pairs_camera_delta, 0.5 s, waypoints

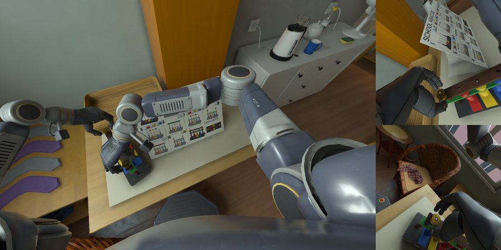R -226 139 500, 0 54 84, -75 56 -36, 34, tips 15 22 125, 24 71 126, 7 71 125, -10 40 66, -22 39 60. L -348 18 578, -1 54 84, -67 62 -41, 34, tips 16 -22 124, 24 -70 125, 6 -71 125, -10 -42 59, -22 -41 54. Base. Head -11 57. Camera 688, 0 -54 -84

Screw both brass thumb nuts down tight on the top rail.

R: position x=+1 y=+0 z=+1 grip=+1 thumb thumb_x=+0 thumb_y=+0 thumb_z=+0 index index_x=+0 index_y=+0 index_z=+0 middle middle_x=+0 middle_y=+0 middle_z=+0 ring ring_x=+0 ring_y=+0 ring_z=+0 little little_x=+0 little_y=+0 little_z=+0 | L: position x=+1 y=+1 z=+0 rotation rx=+0.3 ry=-15.7 rz=-24.7 grip=+1 thumb thumb_x=-1 thumb_y=+1 thumb_z=+0 index index_x=+0 index_y=-1 index_z=+0 middle middle_x=+0 middle_y=+0 middle_z=+0 ring ring_x=+0 ring_y=+1 ring_z=+6 little little_x=+0 little_y=+1 little_z=+4 | base forward=+0 left=-1 turn_left=+0.0 | head pan=-0.2 tilt=+0.0
